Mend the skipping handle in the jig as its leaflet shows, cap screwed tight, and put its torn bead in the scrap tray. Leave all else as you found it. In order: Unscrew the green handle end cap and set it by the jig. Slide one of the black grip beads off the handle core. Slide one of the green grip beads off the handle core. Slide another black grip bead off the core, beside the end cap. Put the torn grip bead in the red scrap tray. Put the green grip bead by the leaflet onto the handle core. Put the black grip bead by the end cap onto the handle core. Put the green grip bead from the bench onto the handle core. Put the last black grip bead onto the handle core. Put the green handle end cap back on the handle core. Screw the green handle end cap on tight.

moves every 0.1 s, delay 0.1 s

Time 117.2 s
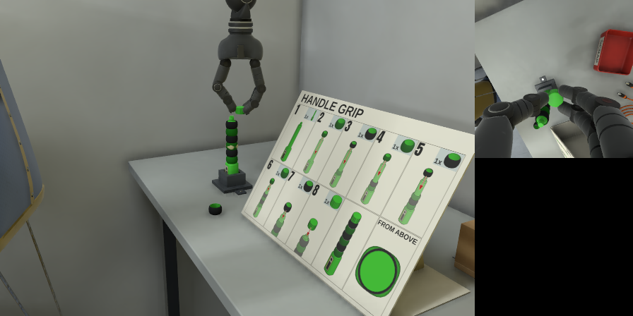C518 R501559531499600499600501498013t500481675i515516677m485517678e476433429

R503548510501509499500
R503548511501509499500
R503547511501510499500
R503547510500509499500
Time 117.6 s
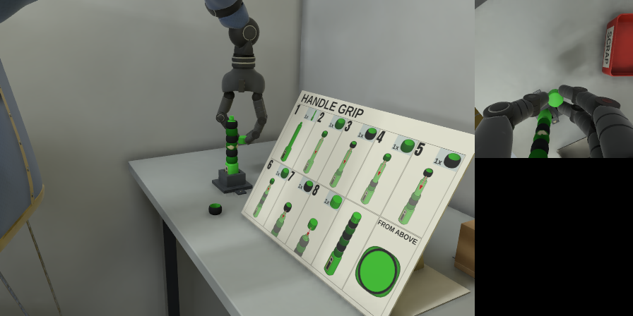C518 R503580536499600499599501484013t500481675i515516677m485517678e483448436

R502542508500506499500e517539511
R500535505501504499500
R500526501
R499517500t500518492i500486494m500483493
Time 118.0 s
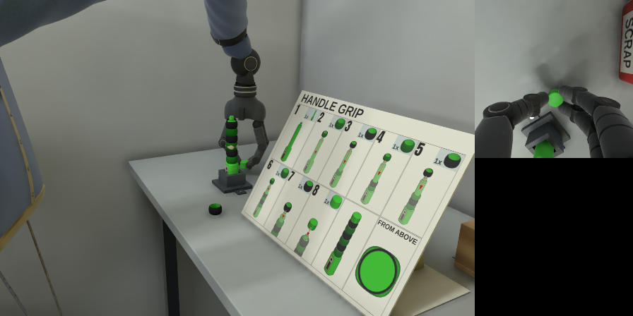C518 R504597539500600499597500477013t500481675i515516677m485517678e489461440

R499508499500498500500t500507498i500494498m500493498
R499502499500497500500t500499500i500501500m500501500
Rt500498500i500502500m500502500
Rt500498499i500503500m500504500
